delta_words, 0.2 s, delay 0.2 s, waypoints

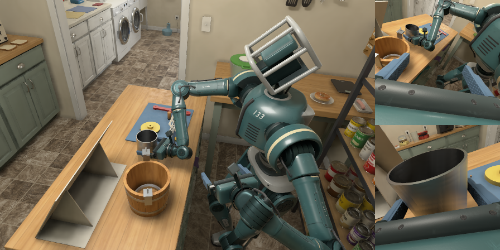R -154 835 931, -90 18 39, 40 1 92, 110. L 144 580 537, -23 35 91, 96 -8 27, 110. Base. Camera 1772, 4 60 80, 100 -6 0

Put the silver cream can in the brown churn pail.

R left 1 up 11 near 1 tipnear 2 ccw 4 tipright 4 L right 0 B499500500
